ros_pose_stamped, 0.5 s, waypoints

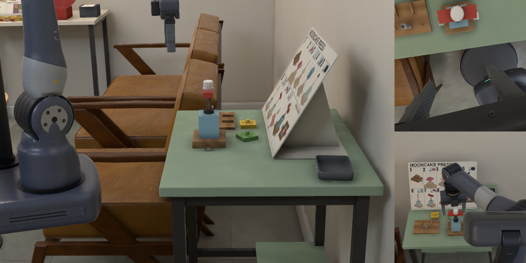R 396 140 271, 0 0 -100, -14 -99 0, 81. Camera 94 -1392 566, 22 92 -33, 97 -24 -2
pose: {position: {x: 0.3956, y: 0.1396, z: 0.2713}, orientation: {x: 0.998, y: -0.069, z: -0.001, w: 0.001}}
gripper: {position: 0.0814}

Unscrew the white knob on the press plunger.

pose: {position: {x: 0.4756, y: 0.1093, z: 0.2272}, orientation: {x: 0.911, y: -0.412, z: -0.004, w: 0.001}}
gripper: {position: 0.0414}
